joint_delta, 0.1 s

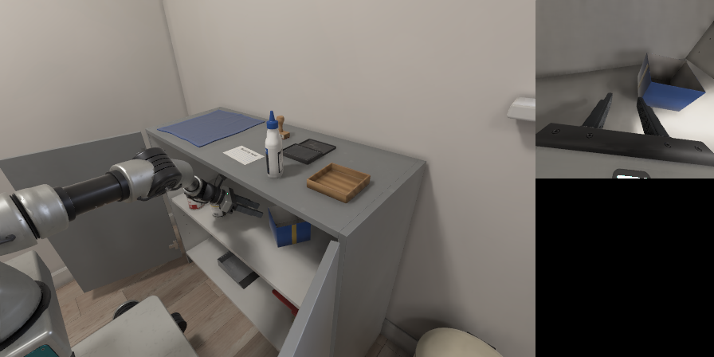R joints -9 93 40 57 55 -66 122, 741 167 58, 70 -43 -57, -49 -87 5, 57. Torso joints 20. Camera 199 -533 730, 57 65 -51, 72 -69 -7

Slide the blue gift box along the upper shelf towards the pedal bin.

R479563507343537534407469
